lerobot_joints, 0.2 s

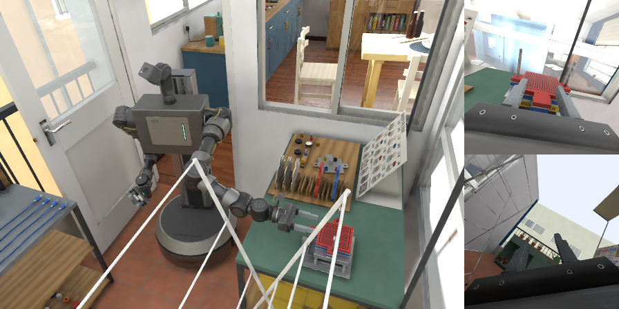R joints -33 -4 0 108 -21 47 116, 344 -173 712, 81 19 55, -31 -67 68, 50. L joints 84 -13 106 87 -17 2 95, 597 690 908, 23 97 -2, 97 -23 0, 58. Torso joints 552. Base. Camera 1454 572 1862, -79 -16 -59, -15 99 -6
{"right_j1.pos": -33.3, "right_j2.pos": -3.6, "right_j3.pos": 0.1, "right_j4.pos": 108.3, "right_j5.pos": -21.2, "right_j6.pos": 47.1, "right_j7.pos": 115.6, "right_grip.pos": 46, "left_j1.pos": 83.9, "left_j2.pos": -12.5, "left_j3.pos": 106.5, "left_j4.pos": 86.6, "left_j5.pos": -17.0, "left_j6.pos": 2.2, "left_j7.pos": 94.7, "left_grip.pos": 52, "t1.pos": 551.7, "forward.pos": 0.0, "left.pos": 0.0, "turn_left.pos": 0.0}

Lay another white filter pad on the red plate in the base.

{"right_j1.pos": -33.3, "right_j2.pos": -3.6, "right_j3.pos": 0.1, "right_j4.pos": 108.3, "right_j5.pos": -21.2, "right_j6.pos": 47.2, "right_j7.pos": 115.6, "right_grip.pos": 46, "left_j1.pos": 91.6, "left_j2.pos": -15.7, "left_j3.pos": 108.3, "left_j4.pos": 97.7, "left_j5.pos": -10.9, "left_j6.pos": -5.2, "left_j7.pos": 90.1, "left_grip.pos": 52, "t1.pos": 552.0, "forward.pos": 0.0, "left.pos": 0.0, "turn_left.pos": 0.0}
